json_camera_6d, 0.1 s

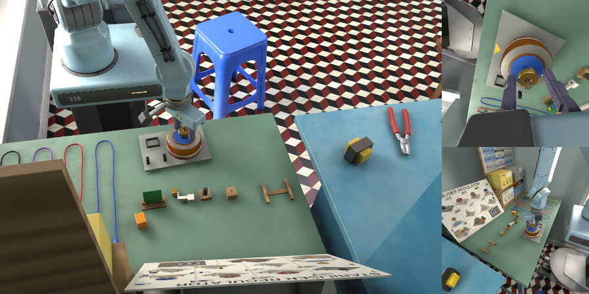R -111 -56 1059, -5 62 78, 76 53 -38, 42. Base. Camera 875, 5 -63 -78
{"arm": {"position": [-0.111, -0.056, 1.059], "rotation": [0.650, -0.574, 0.499, 0.759, 0.531, -0.378], "gripper": 0.042}, "base": [0.000, 0.000, 0.000]}

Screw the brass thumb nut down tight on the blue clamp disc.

{"arm": {"position": [-0.116, -0.049, 1.053], "rotation": [0.225, -0.750, 0.622, 0.973, 0.205, -0.105], "gripper": 0.042}, "base": [0.000, 0.000, 0.000]}
